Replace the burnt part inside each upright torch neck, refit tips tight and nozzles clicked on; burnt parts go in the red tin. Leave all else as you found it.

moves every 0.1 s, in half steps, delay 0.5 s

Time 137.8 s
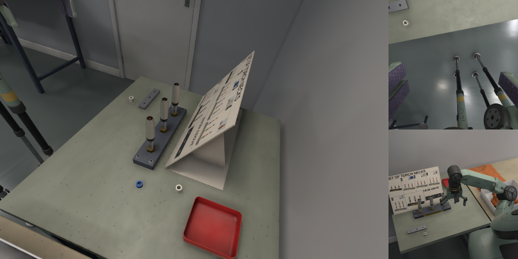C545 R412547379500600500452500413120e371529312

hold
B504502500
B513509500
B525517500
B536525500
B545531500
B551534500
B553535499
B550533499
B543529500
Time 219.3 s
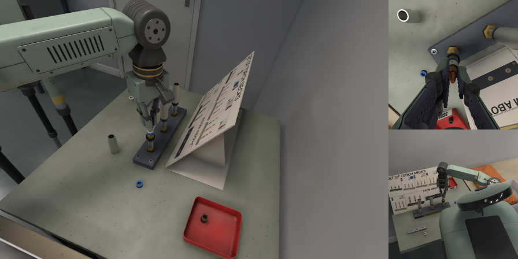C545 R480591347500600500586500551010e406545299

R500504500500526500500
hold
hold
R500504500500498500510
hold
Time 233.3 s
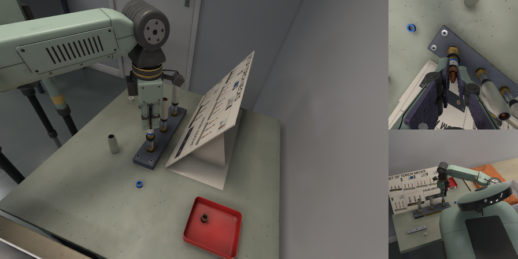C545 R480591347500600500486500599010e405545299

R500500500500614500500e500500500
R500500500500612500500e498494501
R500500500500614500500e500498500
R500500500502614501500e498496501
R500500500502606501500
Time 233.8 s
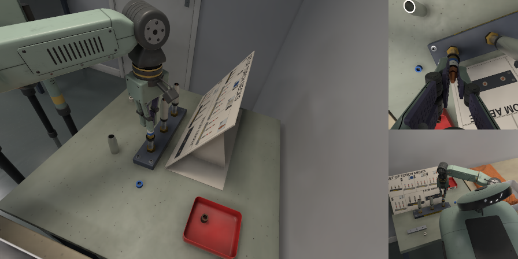C545 R480591347500600500576500565010e405545299

R500500500500572500500
hold
R500500500500504500500
hold
R500500500500500500510
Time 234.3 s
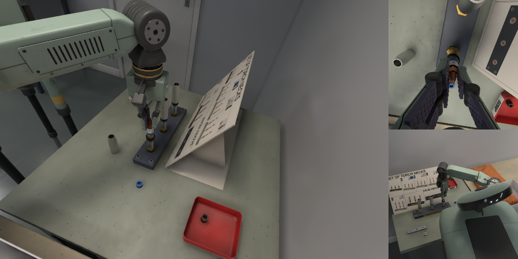C545 R480591347500600500595500470010e404543300

hold
hold
hold
R500500500500492500500
R500500500500456500500e511524491
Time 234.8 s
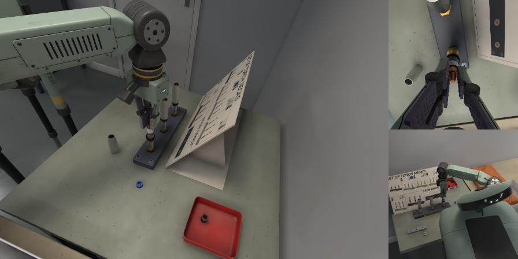C545 R480591347500600500587500451012e404541300

R500500500500414500500
R500502500500392500500
R500502500500386500500
R500500500500386500500e521544492
R500500500500388500500e512526495
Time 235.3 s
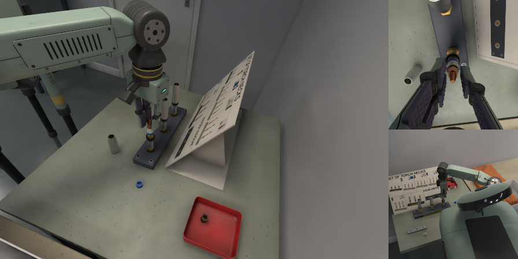C545 R480591347500600500593500462021e405543300

R500500500500388500500e503512497
R500500500498386499500e499496502
R499500502498386499500e500500500
R500500500500388500500e498498499
R500500500500386500500e498498499
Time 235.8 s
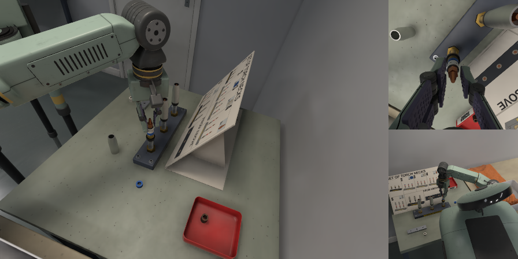C545 R480591347500600500583500555021e409554297

R500500500500388500500e502506499
R500500500500388500500e500502500
R500500500500386500500e501504498
R500500500500388500500e498498499
R500500500500388500500e500500500
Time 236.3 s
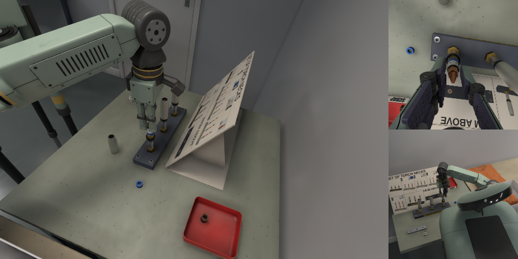C545 R480591347500600500496500600021e409553297

R500500500500388500500e498496501
R500498500500388500500e500500500
R500500500500388500500e499494502
R500500500500386500500
R500500500500386500500e500500500
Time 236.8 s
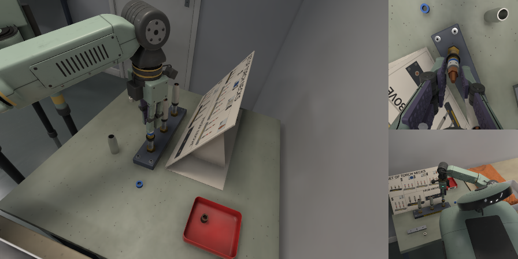C545 R480591347500600500409500542021e409554297

R500500500500388500500e500502500
R500500500500386500500e496492501
R500500500500386500500e502506499
R500500500500386500500e498492501
R500500500500394500500e500500500
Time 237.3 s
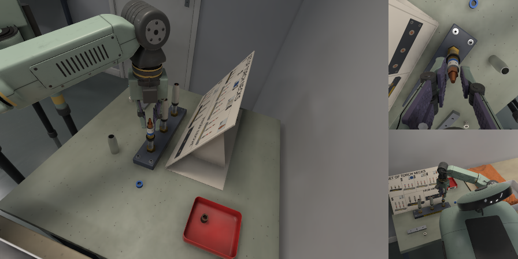C545 R480591347500600500416500446021e409554297

R500500500500434500500
R500500500500470500500
hold
R500500500500500500479
hold
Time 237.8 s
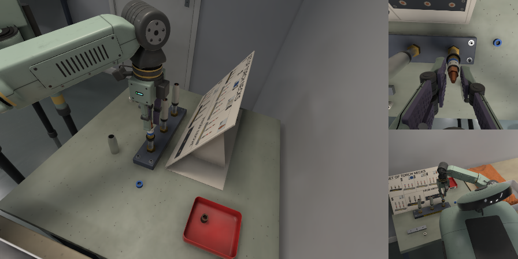C545 R480591347500600500496500400021e409553297

hold
hold
hold
hold
hold
